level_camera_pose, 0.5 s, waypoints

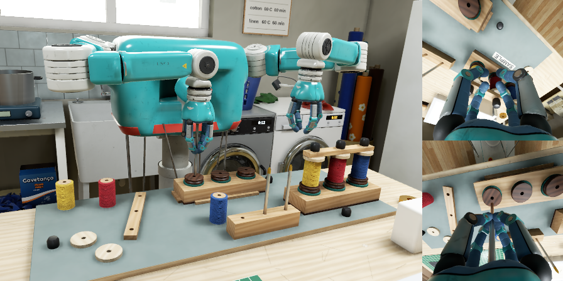R -24 269 832, 0 100 1, 86 1 -51, 2, tips 0 -9 123, 7 0 123, 0 6 122, -7 0 123. L 260 216 896, -1 100 1, -25 -1 97, 22, tips 0 18 123, 18 0 123, 0 -18 123, -18 0 123. Base. Camera 422, 1 28 96, 100 -5 0
R494567458500600501586501449002t500500500i500500500m500500500r500500500 L565554474499600501475499597022t500500500i500500500m500500500r500500500 B500500500

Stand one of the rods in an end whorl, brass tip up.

R493569461500600501586501449000t500516490i475501481m500481487r526501480
